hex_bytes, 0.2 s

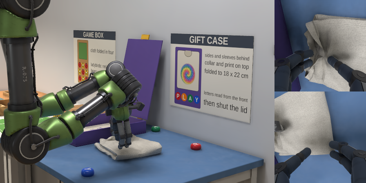R -54 389 1410, 3 97 23, 38 20 -90, 38, tips 0 -28 146, 12 27 147, -12 27 146. L -63 417 1565, -9 99 14, 48 16 -86, 29, tips 0 24 145, 12 -23 146, -12 -23 147. Base. Camera 454, 0 16 99, 100 0 0

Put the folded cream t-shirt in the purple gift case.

800800800800800800B208008008008008008008008008007FE7F27AC83A801800C29800800800800800800800800800800800800
